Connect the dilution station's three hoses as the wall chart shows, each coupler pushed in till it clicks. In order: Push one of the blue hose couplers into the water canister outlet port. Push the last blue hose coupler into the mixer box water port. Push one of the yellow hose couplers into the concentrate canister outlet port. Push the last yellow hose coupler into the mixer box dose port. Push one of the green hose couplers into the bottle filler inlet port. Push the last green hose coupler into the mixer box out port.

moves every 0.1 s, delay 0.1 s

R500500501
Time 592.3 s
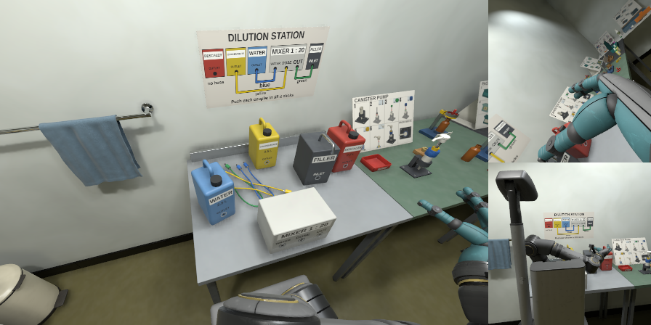C540 R594570306475486596597499525081t513490603i520589604m505590605e506556254

hold
Ri501500500
Rm501500500
Ri502500500m502500500
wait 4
R500500503499499500500i500499500
R495504508496495499500t500506501i500491501m500494500
R490508515492491498500t500511501i500486501m500488500
R484512522489486496500t500512501i500486501m500488500
R481515527487483494500t500512500i500488500m500488500
R479517530486481493500t500511500i500489500m500488500
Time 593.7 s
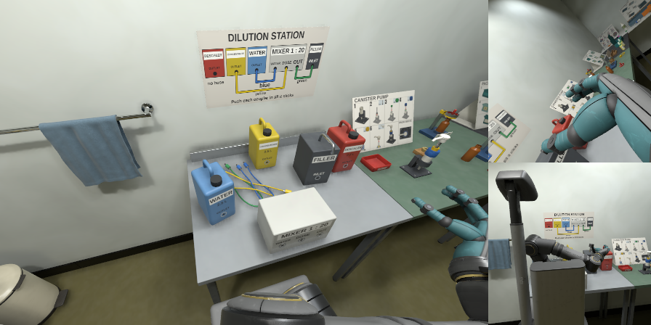C540 R591572310468493594595499532066t513499605i520576606m505579605e507556254

R478518531486480492500t500512500i500490500m500488500
R477518532486479491500t500512500i500495500m500488500
R477518532486479491500t500504500i500495500m500495500
R477518532487480490500t500503500m500496500
R477518532487480489500t500499500i500498500m500499500
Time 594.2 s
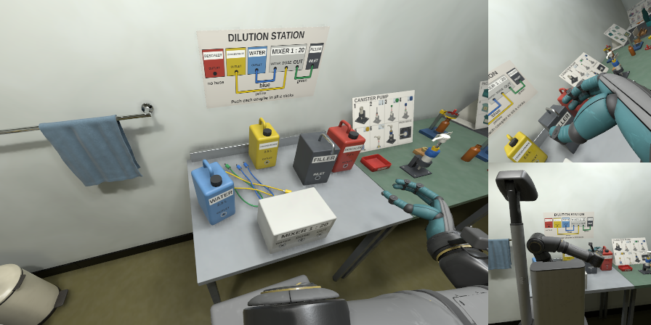C540 R582580321444514582582498557036t513515605i520563606m505563605e513553255

R477518532488480488500t501510499i500495499m500494499
R477518532489480487500t500502500i500500499m500499500
R476518532490480487500t500507499i500497499m500496499
R476518532490480487500t499498500i500502500m500502500
R475518532491480486500
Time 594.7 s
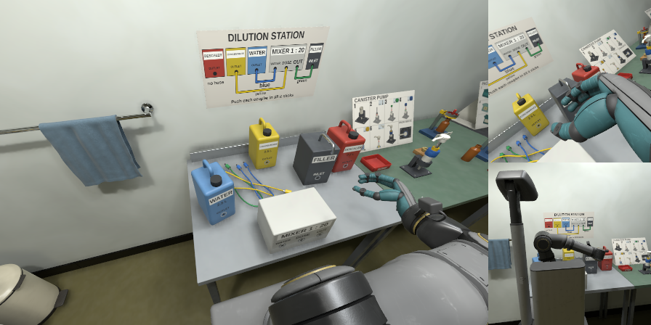C540 R572588332429536560564497577028t513519604i520559605m505559605e520551258

R476518532492480485500
R475518533493480485500
R475518533494480485500
R475518533495480484500
R474518532496480484500
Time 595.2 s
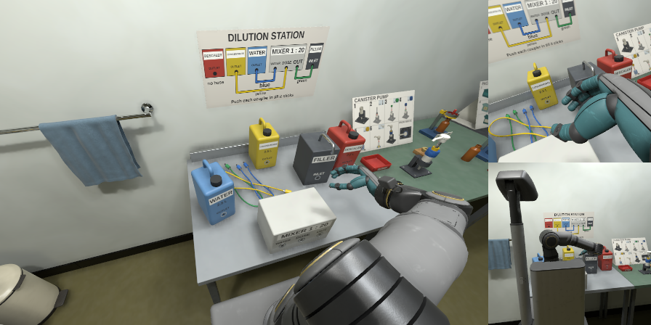C540 R562596344425556534539496592031t512518604i520561605m505561605e526550263

R474518532497480484500
R474518531498480484500
R474518532499480484500
R474518531500480483500
R473519531501480483500
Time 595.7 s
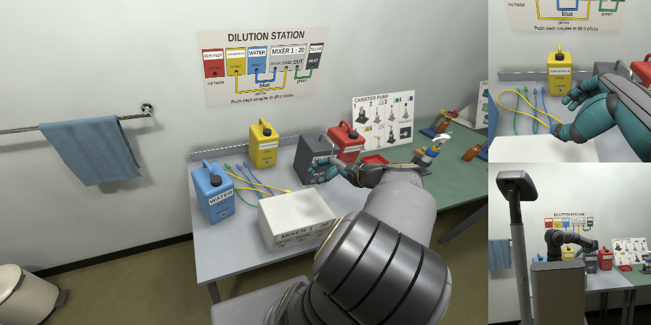C540 R553603355433573511511495599031t512518604i520561605m505561605e532549270

R473519531502480483500
R473519531502480484500
R473518531503480484500
R473519530504480484500
R473519530506480484500
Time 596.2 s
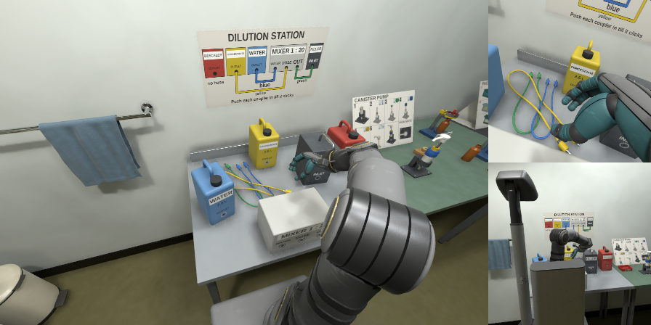C540 R543611367450587496482494598031t512518604i520561605m505561605e536550279

R473519530507480485500
R473519530508480485500
R473519529508480486500
R473519529509480486500
R473519529510480487500
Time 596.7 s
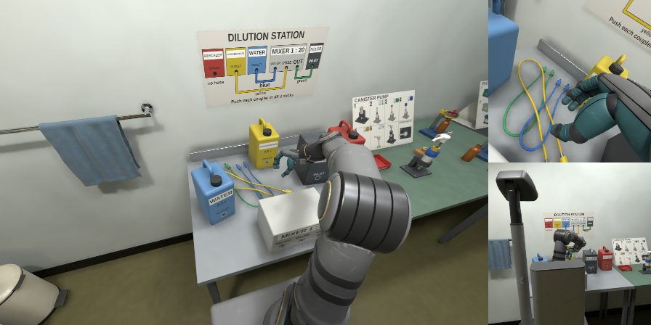C540 R533619378471595493455493589031t512518604i520561605m505561605e538552289

R473519528511480487500e505511524
R473519528512480488500
R474519528512481488500
R474520528513480489500
R473520528513480490500
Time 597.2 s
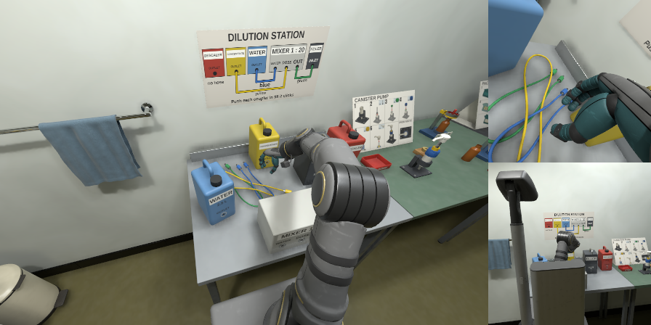C540 R523627390489599502431491572031t512518604i520561605m505561605e540557299

R474520527514480491500
R474520527514480492500
R475520527515480493500
R475520527516480493500
R476520527516480494500
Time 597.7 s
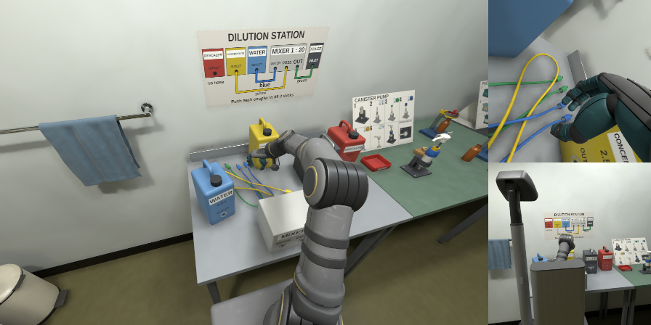C540 R513635401499598518413490548031t512518604i520561605m505561605e540563309

R475520527516480495500
R475520527516480496500
R476520527517481497500
R478520525516481498500
R480518524515483499500
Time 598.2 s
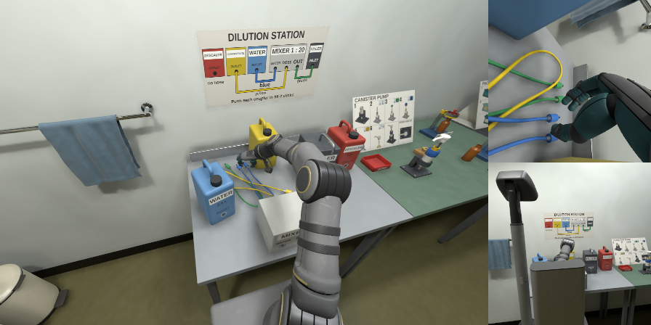C540 R503643412498592539403489520031t512518604i520561605m505561605e541573319

R483515520513485500500
R486512516510488500500
R491508510
hold
R499501502502499500500
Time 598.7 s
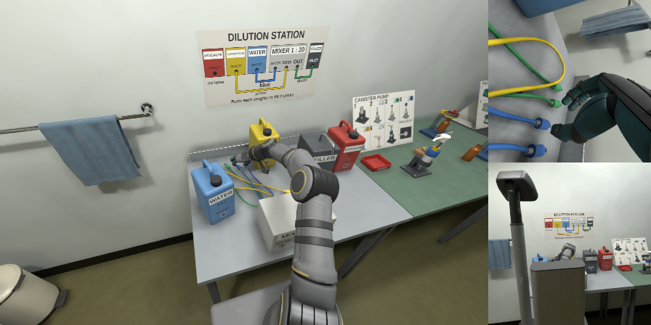C540 R496649420490585552401489499031t512518604i520561605m505561605e541584327

hold
hold
hold
R500508505
R500517509500501500500
